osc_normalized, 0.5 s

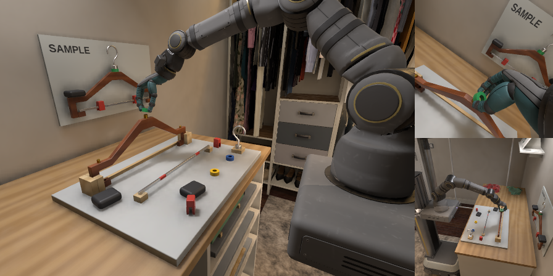R 641 -4 1040, 0 26 -97, 100 0 0, 19, tips 13 22 105, 18 52 106, 3 55 106. Base. Camera 163 471 1166, 45 -83 -33, -88 -48 0

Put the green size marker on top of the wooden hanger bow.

[0.014, 0.007, -0.047, 0.000, 0.000, 0.000, 0.90, 0.000, 0.000, 0.000, 0.000, 0.000, 0.000, 0.000, 0.000, 0.000, 0.000, 0.000, 0.000]
